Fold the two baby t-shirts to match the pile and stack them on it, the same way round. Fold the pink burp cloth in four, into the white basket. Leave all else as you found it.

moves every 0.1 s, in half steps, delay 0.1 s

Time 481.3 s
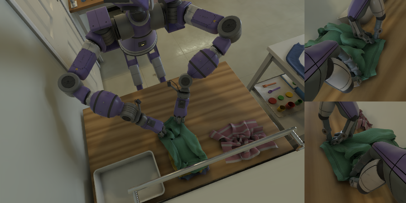C559 R484713329512599496593487467000t516544622i521558624m504558624r488556622e389645362 L509713345497599487522513597000t517458622i522444625m504444624r488446622e570630411

R501508498m501492497r500499500 Lt502475487i497517493m500507497
Rr500499500 L500508500t501474487m500507497r500501500
hold
Li497518492m500507498r500501500
Rt503524487i500482493 Li497519492
Lt502474487r500501500
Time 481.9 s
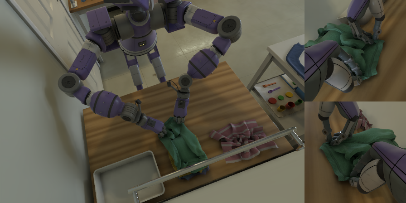C559 R484713329512599496593487467000t516544622i519558625m504558624r488554622e389645362 L509713345497599487522513597000t517458622i523444625m504446624r488448622e570630411

Lt502473486
Li501520491r500501500
Rm500492497r500499500 Lm501506497
hold
Rt504525487
hold
R500504500m501492497 L504506499
R500500500 L504500499
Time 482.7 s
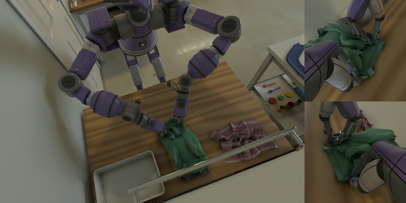C559 R484713329512599496593487467000t515544622i519558625m504558624r487554622e389645362 L509713345497599487522513597000t515457622i517443625m504448623r488449622e570630411

R500492500501502502500 L504492499
R500480500501504502500i501482492 L502484499502500499500
R502470501500506500500m501491496 L502474499
R504466501500506500500i501481492 L502468499502502501500
R503466503500508500500 L507466498500504500500
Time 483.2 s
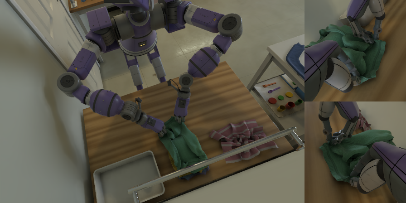C559 R484709329511599496592488464000t516544622i520558625m504558625r488554622e388643362 L510709344498599489522512597000t515457622i517443625m504448623r488449622e570625412

R503464503500510500500m500491496 L509466497500504500500
R505464504499510498500 L509466497498504501500e510486516
R505466504499510498500 L507464496498504501500e513486519
R505468504499510498500 L510466495498504501500
R504468499499510496500 L509466492498502501500
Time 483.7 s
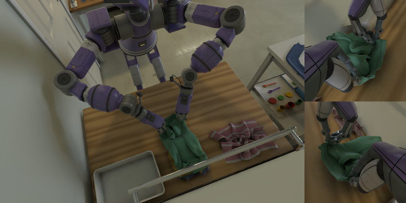C559 R485700330511599495589487457000t516544622i521558625m504558625r488554622e387641362 L512701344497599488525513596000t515457622i517443625m504448623r488449622e572621415

R504470495497508495500 L509470490496502501500
R506468494497508495500 L510468486494502500500
R507468492497508495500 L511470485493502502500
R507470492497508495500 L511468485495500503500
R505472491497508495500e502490499 L511470485495500503500
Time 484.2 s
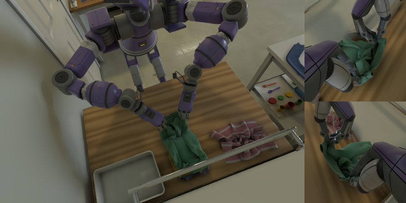C559 R487692329515598492585483450000t517544622i521558625m504557624r488554622e386639362 L514692341495598483527518595000t515457622i517443625m504448623r488449622e573616418

R505470489495508494500e502488499 L509472484493500502500
R506472487495506496500 L510474482e508504509
R507472485497506495500 L510474480496498501500e506506506
R508474481497506495500 L511474478493498502500e505502506
R508476481495506494500r500499500 L509474478493498502500e499494502
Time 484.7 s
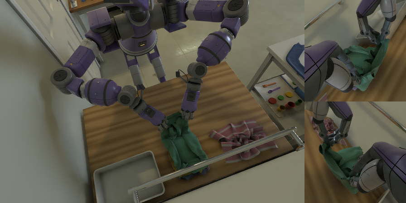C559 R489683325519597487580477444000t517545622i521558625m504557624r488554622e387636362 L517684335494597478526523594000t515457622i517443625m504448623r488449622e574615421

R508476481495506494500 L511476476493496502500e496492499
R508476480497506495500 L511478476493496502500e495494496
R509480478497506497500 L511480476494496500500e497498497
R509484478495506496500 L510482474494498500500
R509484478495504494500 L510484474495498503500
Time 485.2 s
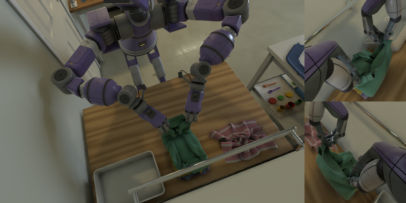C559 R491677319523596483576472441000t517545622i522558625m504557624r488553622e389635361 L520678329493596472523529593000t515457622i517443625m504448623r488449622e574614420

R508484475495504494500 L511484472495496503500
R509486471495506494500 L511486470493496502500
R511488472495506494500 L511488470494496500500
R511490472 L513490472494496500500
R508492475497504497500 L509492476494496500500
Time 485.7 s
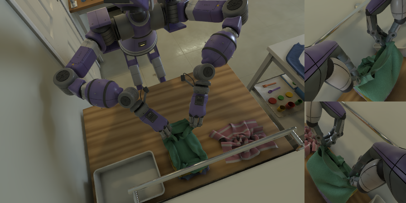C559 R494674313526594478572466439000t517545622i522558625m504557624r488553622e391636360 L523674322493594467520533592000t515457622i517443625m504448623r488449622e573614418

R506494479497504497500 L508494480
R505496485497502497500 L505496483498498501500
R503498490 L503498490498498501500
hold
hold
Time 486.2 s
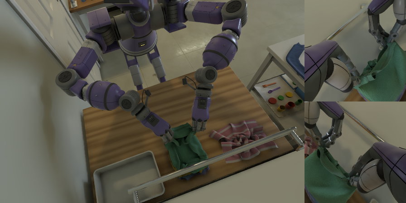C559 R495672308528593476570463438000t517545622i522558625m504556624r488553622e394636359 L525672316493593464518537591000t515457622i517443625m504448623r488449622e572616417

hold
R501500496500502500500 L501500496
R503500490499502498500 L503500490498500501500
R505502485497502497500e509498497 L505502483496498501500
R506502479497504497500 L507502477496496501500
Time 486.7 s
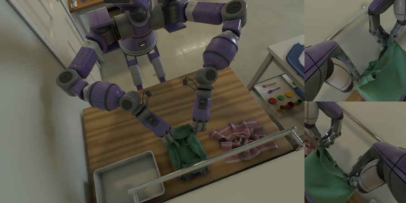C559 R496672306529592475569462438000t517545622i522558625m504556624r488553622e394637359 L525673315492593463518538591000t515457622i517443625m504448623r488449622e572616416

R508502473495506496500 L506502473494496500500
R509504469495506494500 L507502469494494500500
R509504469495506494500 L509502469493494502500
R509504469495508496500 L509502469493494502500
R511506472495508496500 L509506469494494500500e490516484
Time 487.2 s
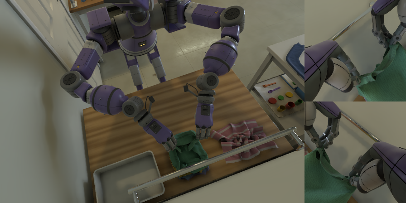C559 R498673298530590469563457436000t517545622i522558625m504556624r488553622e399639358 L528673307494590457512543589000t515457622i517443625m504448623r488449622e570622412

R511506472495506496500e511508499 L509506471494494500500e488516484
R509508471495506496500e518510495 L508510473494492500500e487522488
R509512471495508496500 L509512471494492500500
R510514474497510497500 L509514471494492500500
R508516473497510497500 L510516474494492500500
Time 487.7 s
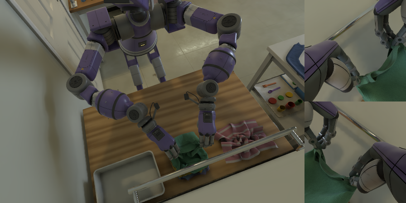C559 R501676290531588464557452433000t517545622i522558625m504556624r488553622e404643357 L530676299497588452507548588000t515457622i517443625m504448623r488449622e567627408

R508520473497508497500 L508520473496490501500
R508522473497508497500 L508522475498492501500
R508522475498508499500 L508522475498492499500
R507522477500508500500t503524487 L507522477498492499500
R506520481500508500500 L506520481498492499500
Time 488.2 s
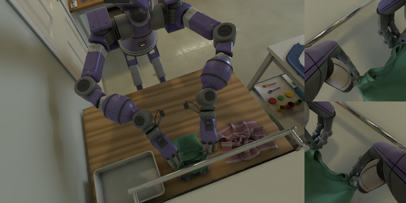C559 R503681284530587461552451430000t516545622i522558625m504556624r488553622e409647356 L532681292500587450500550587000t515457622i517443625m504448623r488449622e563633405

R505520485498506499500 L505518485500494500500
R503516489498504499500 L505516489500496500500
R502510492500504500500 L502512492
R501506496 L501506496500498500500
hold
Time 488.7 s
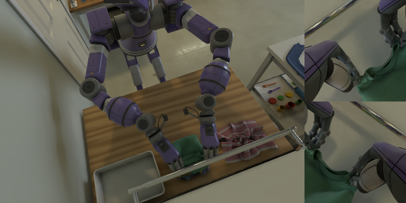C559 R504685281528587459549450428000t516545622i522558625m504556624r488553622e414650356 L534685289502587450497550587000t515457622i517443625m504448623r488449622e560637402

hold
hold
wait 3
L500502500
R500502500 L500504500
R500504500498500499500 L500506500498500499500
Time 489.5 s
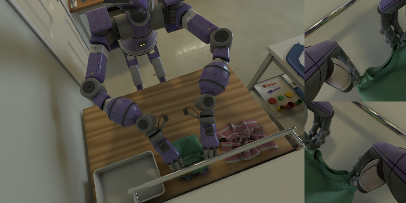C559 R504685280528587459549450428000t516545622i522558625m504556624r488553622e414650356 L534685289502587450496550587000t515457622i517443625m504448623r488449622e560637402

R502504501 L502508501
R501504502 L502510501
R501504502498498499500 L501512502498500499500
R499506502 L499512502
R498506499 L500510500
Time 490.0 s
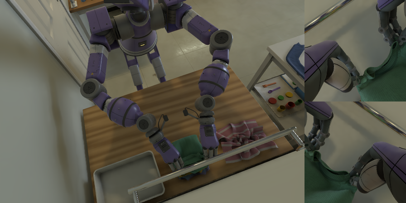C559 R504686281529586458549449429000t516545622i522558625m504556624r488553622e414652357 L534688290502586449497551586000t515457622i517443625m504448623r488449622e560641402

R500504500 L500506500
hold
L500502500498498499500
L500502500
L500502500500500500500
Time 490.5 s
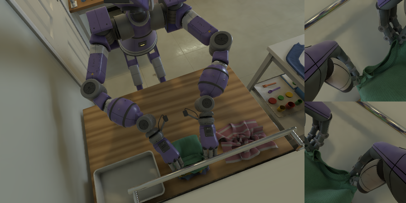C559 R504687281529586458549449429000t516545622i522558625m504556624r488553622e414652357 L534689290503586448496552585000t515457622i517443625m504448623r488449622e560642402

hold
hold
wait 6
R501500498498500499500
Rt502521489i498483493m500493497 L499500498t504478490i503519493m500504498r500499500
R501500498499500498500t501514493i499487495m500496498r500502500 L499500498498500501500t502492497i503511496m500499500r500495500
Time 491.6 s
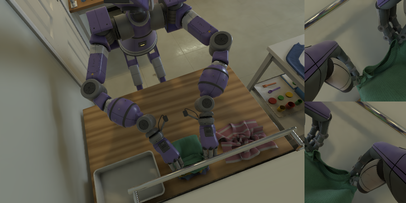C559 R504687281529586457549448430000t516545622i522558625m504556624r488553622e414652357 L534689289503586448496552586000t515457622i517443625m504448623r488449622e560642402

R501500496t499500500i499495499m500501500r500505500 Lt500505501i503502499m500494501r500492500
Rt499489503i500502500m500505501r500508500 Lt499511502i502497500m500491502r500492500
R501500498498502499500t499488503 L501500498i502498500m500494502
R501500498t499485502i500505500m500507501r500506500 Lt500511501i501494500m500494501r500494500
Rt500492501m500504501 L499500498498502499500t500505501r500496500
